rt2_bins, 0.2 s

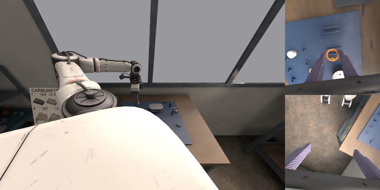R 441 5 423, 0 0 -100, 0 100 0, 128. L 237 583 118, 0 0 -100, 34 94 0, 39. Base. Head 70 38. Camera 100 81 584, 27 74 -61, 94 -34 0

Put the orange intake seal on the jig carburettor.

0 128 128 128 128 128 128 0 101 153 131 128 127 130 182 128 128 128 128 128
